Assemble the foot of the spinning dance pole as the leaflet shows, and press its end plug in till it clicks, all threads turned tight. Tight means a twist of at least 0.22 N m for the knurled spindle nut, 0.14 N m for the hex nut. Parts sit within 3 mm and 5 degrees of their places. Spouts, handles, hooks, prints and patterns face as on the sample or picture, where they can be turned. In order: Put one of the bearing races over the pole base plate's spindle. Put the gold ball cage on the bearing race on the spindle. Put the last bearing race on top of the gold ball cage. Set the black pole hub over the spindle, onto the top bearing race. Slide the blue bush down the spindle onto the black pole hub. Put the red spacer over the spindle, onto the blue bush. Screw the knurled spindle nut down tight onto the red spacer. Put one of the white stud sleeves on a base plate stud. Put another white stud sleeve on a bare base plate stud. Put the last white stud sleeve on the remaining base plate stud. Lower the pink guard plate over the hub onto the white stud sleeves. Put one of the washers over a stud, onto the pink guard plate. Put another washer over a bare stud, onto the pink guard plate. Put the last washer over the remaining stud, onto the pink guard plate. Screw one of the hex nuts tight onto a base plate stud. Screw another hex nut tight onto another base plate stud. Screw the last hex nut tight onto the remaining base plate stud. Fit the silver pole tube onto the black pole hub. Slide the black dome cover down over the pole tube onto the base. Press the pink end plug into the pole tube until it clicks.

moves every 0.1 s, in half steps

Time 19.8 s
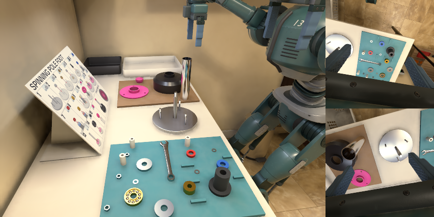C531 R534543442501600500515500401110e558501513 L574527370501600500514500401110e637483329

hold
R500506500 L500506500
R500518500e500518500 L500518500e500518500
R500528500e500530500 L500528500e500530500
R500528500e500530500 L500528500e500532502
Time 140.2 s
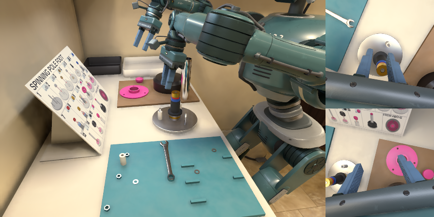C531 R478555466459586471443500582071e553522534 L504576409481598493463500593029e532519340

L445544414502510490500
L445546414504512490500
L445546412503512492500
L447548415503510492500
L447548415502510490500
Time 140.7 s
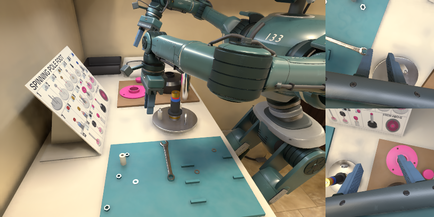C531 R478555466459586471443500582071e553522534 L490588386489599497472500596029e534529324

L446548417502512490500
L447546415502512490500
L447546415502512490500
L450544419501510492500
L459536437501508494500
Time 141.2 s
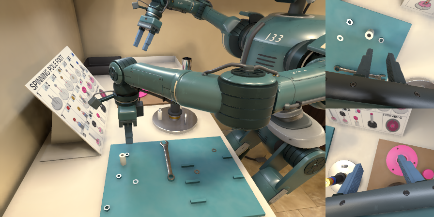C531 R478555466459586471443500582071e553522534 L477600364498600500482500598029e536537318

L471524455501506496500
L485512479
hold
L500500500
hold
hold
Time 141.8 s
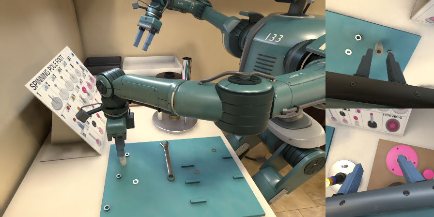C531 R478555466459586471443500582071e553522534 L473604358500600500484500599029e536540319

hold
L502518500
L502534498
L503540496
L500530498
L500518500
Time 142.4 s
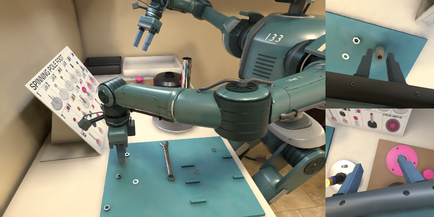C531 R478555466459586471443500582071e553522534 L474610357500600500484500599029e536543319

hold
hold
L500500500500500500471
hold
hold
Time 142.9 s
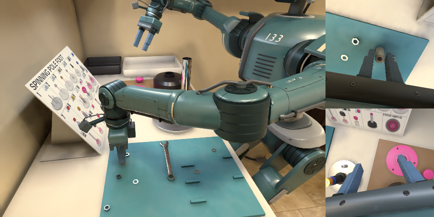C531 R478555466459586471443500582071e553522534 L473611357500600500484500599018e536543319

hold
hold
hold
L505478505500502500500
L514458512
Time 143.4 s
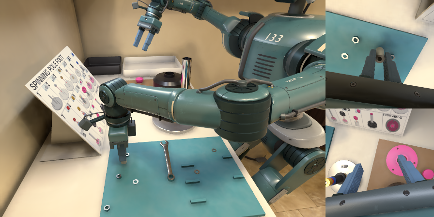C531 R478555466459587471443500582071e553522534 L474608358500600500485500599017e536543319

L537454534500506500500
L562466558500512500500
L576474573500514500500
L579478575500514498500
L581480576500516498500
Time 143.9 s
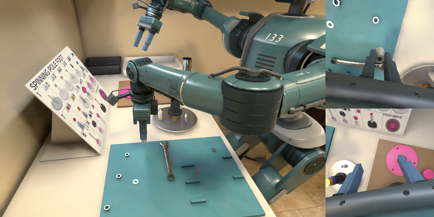C531 R478555466459586471443500582071e553522534 L491600374500600500495500600017e537537316

L581480578500516498500e494478515
L581480578500514500500e491480521
L581480576500514500500e487484528
L579480575500516498500
L579480575500516498500
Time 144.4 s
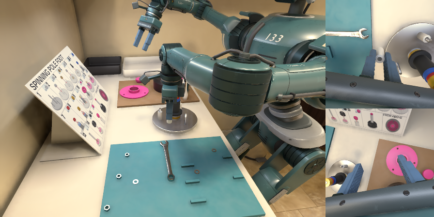C531 R478555466459586471443500582071e553522534 L511595394500600500509500600017e534533323

L579482575500514500500
L576482571500514500500
L560486556500512498500
L540488541500508498500
L521494522
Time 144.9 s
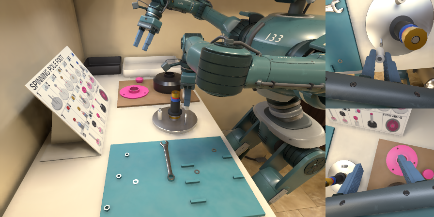C531 R478555466459587471443500582071e553522534 L527591409500600499519501598017e531530334

hold
hold
hold
hold
L494516499
L490532498502500500500
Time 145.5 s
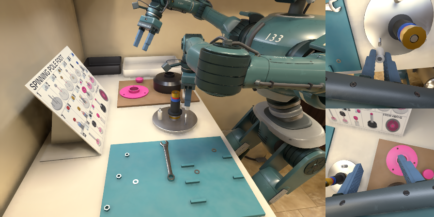C531 R478555466459586471443500582071e553522534 L527593409500600500519500598017e530531335

L492536499
L494530499
L498532500500500502500
L498538502
L500546500
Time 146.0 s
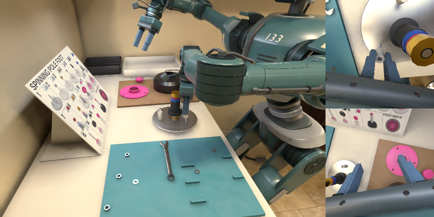C531 R479554466459586471443500582071e553522534 L526601409500600500519500598017e530536335

L500550500
L500562500
L498538502
L500510500
hold
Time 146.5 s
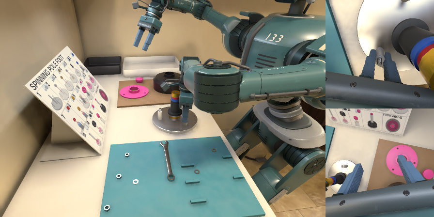C531 R479555466459586471443500582071e553522534 L526610409499600500519500598017e530541336

hold
hold
hold
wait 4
R495520507 L500498500500500500510
R488544514502498500500 L500496500
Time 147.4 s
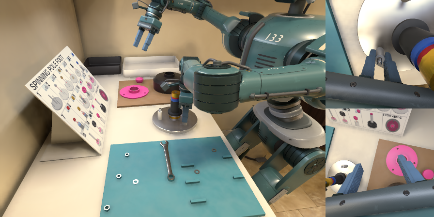C531 R478556466459586471443500582071e553522534 L526610409500600500519500598021e530540336

R480572521502496500500 L500478500
R476590526500496500500 L498456498
R475600530500496500500 L496428489500500502500
R475602532500496500500 L494412475501502504500
R475602530500496500500 L487414451503502509500
